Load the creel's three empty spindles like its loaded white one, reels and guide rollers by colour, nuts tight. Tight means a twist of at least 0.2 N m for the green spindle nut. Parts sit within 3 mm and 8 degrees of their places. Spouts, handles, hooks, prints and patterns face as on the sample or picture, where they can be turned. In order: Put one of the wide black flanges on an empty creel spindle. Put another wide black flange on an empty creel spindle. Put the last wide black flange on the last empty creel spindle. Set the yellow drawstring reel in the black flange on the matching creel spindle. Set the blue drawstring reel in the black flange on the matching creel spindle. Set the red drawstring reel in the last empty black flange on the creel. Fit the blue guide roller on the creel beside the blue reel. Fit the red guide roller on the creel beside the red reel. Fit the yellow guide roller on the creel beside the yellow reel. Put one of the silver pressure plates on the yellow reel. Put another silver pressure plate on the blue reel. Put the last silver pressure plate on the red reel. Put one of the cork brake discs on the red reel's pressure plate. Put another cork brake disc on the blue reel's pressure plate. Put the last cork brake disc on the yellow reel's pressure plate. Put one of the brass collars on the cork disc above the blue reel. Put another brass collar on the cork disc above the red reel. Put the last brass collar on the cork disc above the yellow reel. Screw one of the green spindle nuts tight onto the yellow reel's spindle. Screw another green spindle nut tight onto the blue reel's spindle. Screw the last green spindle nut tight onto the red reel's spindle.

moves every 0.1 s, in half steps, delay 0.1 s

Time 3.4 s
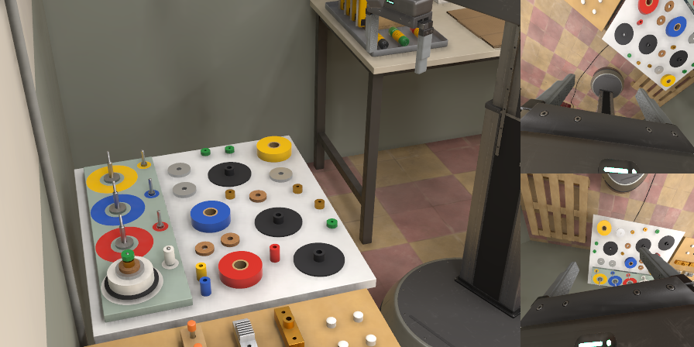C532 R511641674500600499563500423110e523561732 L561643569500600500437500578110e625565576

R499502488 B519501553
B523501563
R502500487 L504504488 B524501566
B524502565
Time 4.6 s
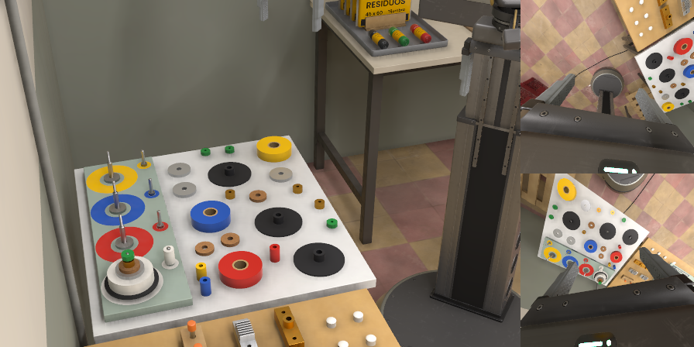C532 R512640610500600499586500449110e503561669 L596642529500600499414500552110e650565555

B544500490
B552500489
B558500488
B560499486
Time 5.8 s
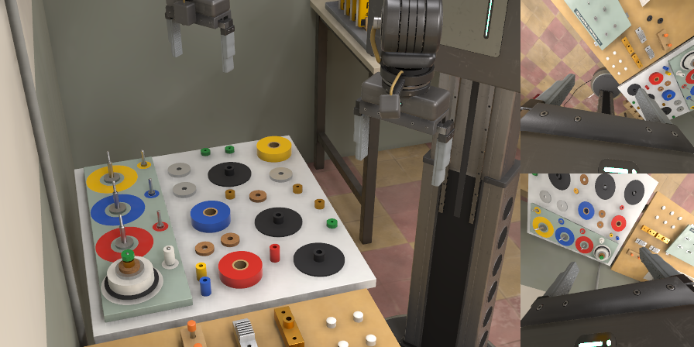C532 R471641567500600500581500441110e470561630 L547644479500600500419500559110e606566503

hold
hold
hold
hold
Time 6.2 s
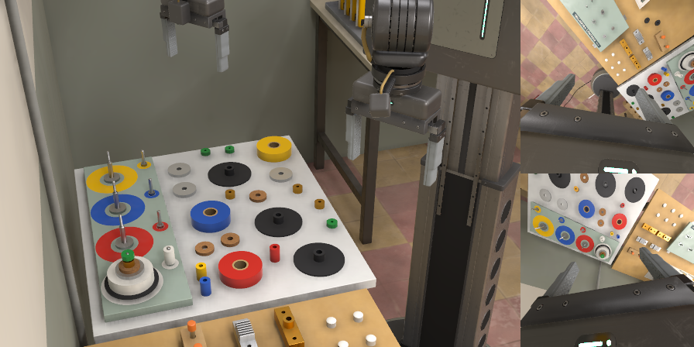C532 R471641569500600500581500441110e469561630 L546643480500600500419500559110e605565503

hold
hold
hold
hold
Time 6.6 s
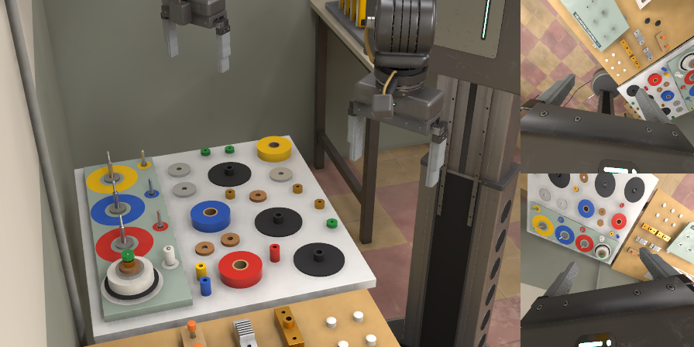C532 R471641567500600500581500441110e469561630 L546643479500600500419500559110e605565503

hold
R507510499500494500460
R513524497500488500460
R521540499500478500460
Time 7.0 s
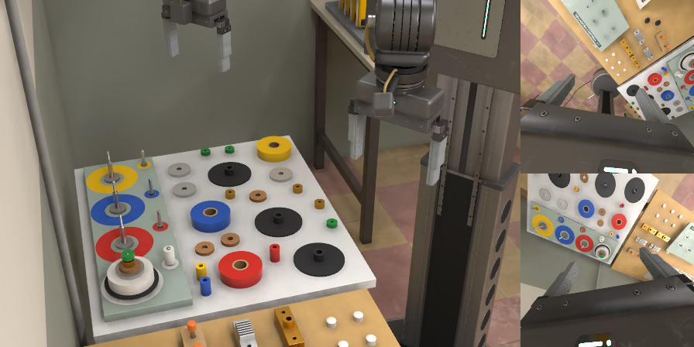C532 R472642568500600500582500443108e469562629 L547643480500600500419500559110e605565503

R527550500500468500460
R533560501500464500460
R538566501500464500469
R540568500500464500500e490526475
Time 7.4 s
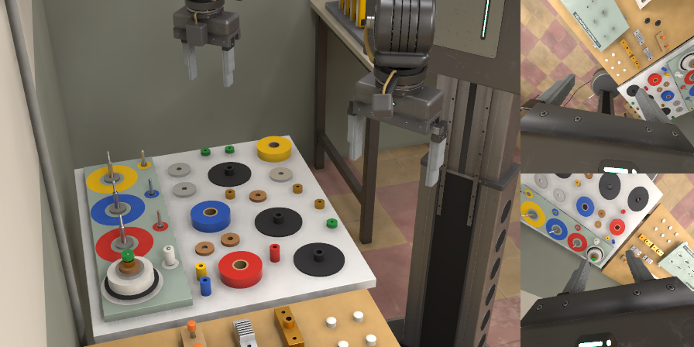C532 R477652568500600500592500461057e467566627 L546643479500600500419500559110e605565503

R538568499500464500500e494524472
R538568499500464500500e494528468
R538568499500464500500e493532465
R538568499498464499500e495534462
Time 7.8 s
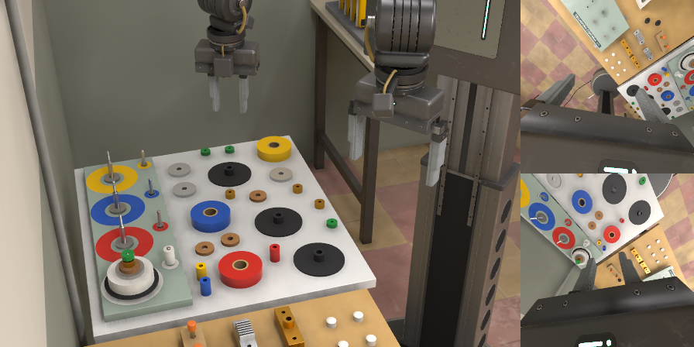C532 R486669568500600500600500490041e465574618 L546643479500600500419500559110e605566503

R539568502500464500500
R538568501500464500500
R538568499500464500500
R538568499500464500500
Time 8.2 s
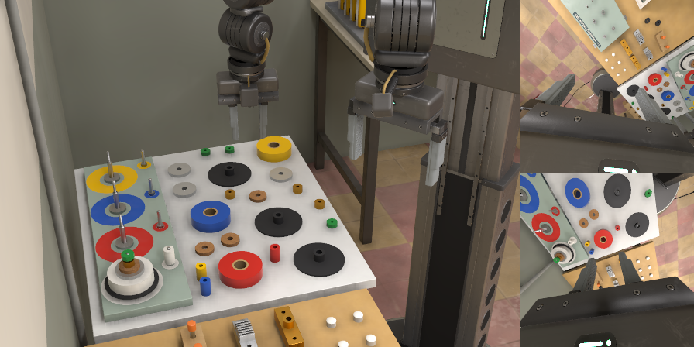C532 R495684568500600500598500518041e464583608 L546643480500600500419500559110e605565503

R538568499500464500500e493566461
R538568501500466500500
R538568501498466499500
R538568501500464500500
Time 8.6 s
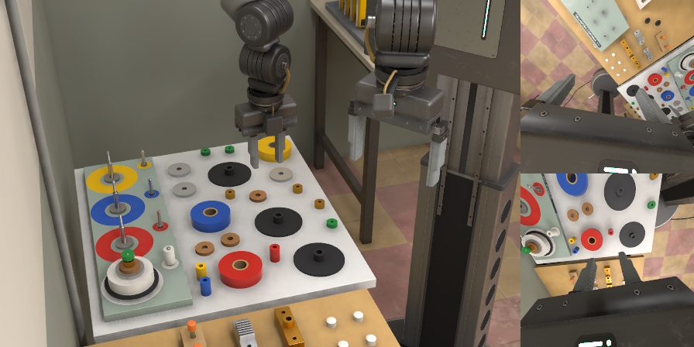C532 R503699568500600500590500543041e465597599 L546643479500600500419500559110e605565503

R538568499500464500500
R541568499500464500500
R540568500500464500500e524558456
R538568501500464500500e519562467
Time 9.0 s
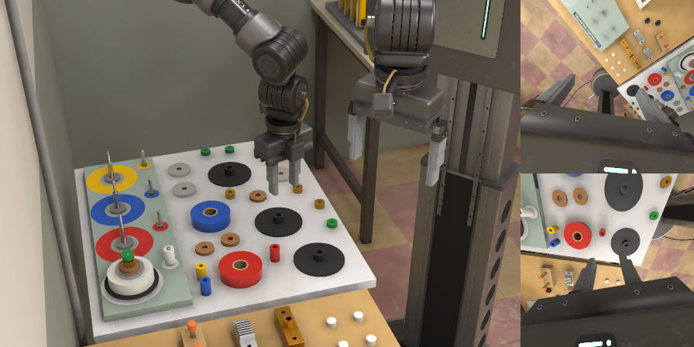C532 R512714568500600500575500566041e469609589 L546643479500600500419500559110e605565503

R538568501498464499500e514578478
R538568501498464499500e517576480
R538568501500464500500e527566473
R536568500500464500500e531562475
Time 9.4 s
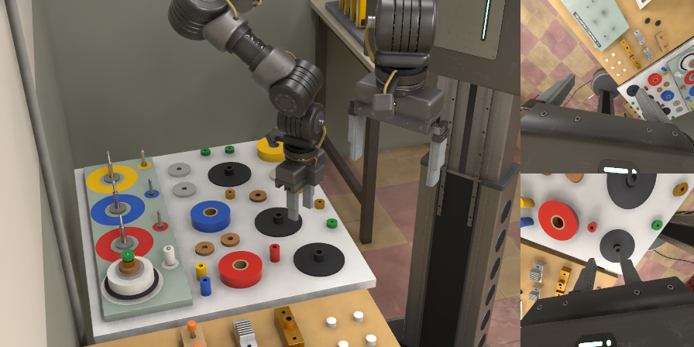C532 R520729568500600500554500584041e474625583 L546643479500600500419500559110e605565503

R534566499500464500500e524570488
R528556498500464500500e516568499
R520544501500466500500e513550500
R513530502500472500500
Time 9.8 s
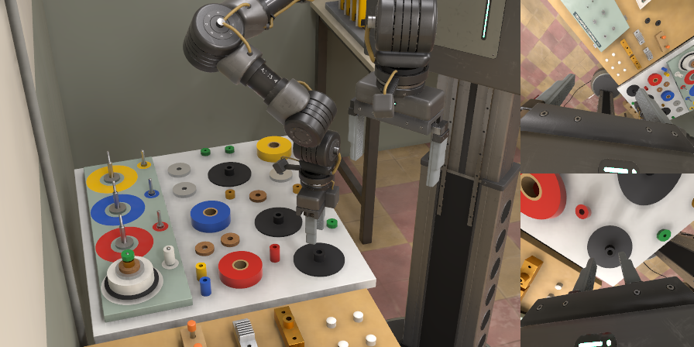C532 R526743567500600500530500595041e478639581 L547643479500600500419500559110e605565503

R506520501498480499500
R502510501
R500502500500498500500
hold
